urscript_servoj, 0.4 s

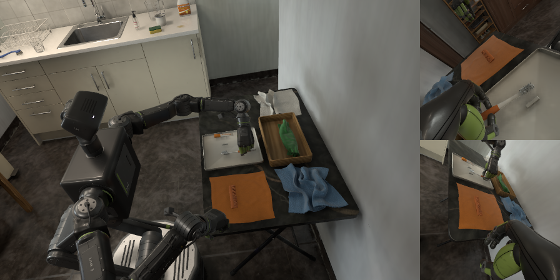R joints 79 70 -68 116 97 -66 -9, 429 -227 119, 0 0 -100, 58 81 0, 28, tips 15 25 125, 24 68 126, 6 68 125, -10 40 66, -21 39 59. L joints 78 40 -75 59 114 -82 -76, 558 236 26, 0 1 -100, 3 100 1, 3, tips 18 -32 106, 19 -55 108, 7 -45 63, -10 -43 56, -22 -41 51. Torso joints 256. Base. Camera 546 -771 1029, -10 74 -66, 99 0 -15
servoj([1.3820, 1.2230, -1.1880, 2.0321, 1.6990, -1.1435, -0.1646]) # right
rq_move(179) # right
set_thumb([0.015, 0.025, 0.125]) # right
set_index([0.024, 0.068, 0.126]) # right
set_middle([0.006, 0.068, 0.125]) # right
set_ring([-0.010, 0.040, 0.066]) # right
set_little([-0.021, 0.039, 0.059]) # right
servoj([1.3635, 0.6980, -1.3155, 1.0277, 1.9885, -1.4279, -1.3327]) # left
rq_move(247) # left
set_thumb([0.018, -0.032, 0.106]) # left
set_index([0.019, -0.055, 0.108]) # left
set_middle([0.007, -0.045, 0.063]) # left
set_ring([-0.010, -0.043, 0.056]) # left
set_little([-0.022, -0.041, 0.051]) # left
set_torso([0.256])
set_base([0.000, 0.000, 0.0000])

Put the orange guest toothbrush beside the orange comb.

rq_move(180) # right
set_middle([0.006, 0.068, 0.126]) # right
set_ring([-0.010, 0.041, 0.065]) # right
servoj([1.3783, 0.7027, -1.3080, 1.0383, 1.9884, -1.4444, -1.3152]) # left
rq_move(255) # left
set_thumb([0.018, -0.034, 0.104]) # left
set_index([0.020, -0.048, 0.105]) # left
set_ring([-0.011, -0.042, 0.056]) # left
set_little([-0.021, -0.041, 0.051]) # left
set_base([0.000, 0.000, 0.0002])
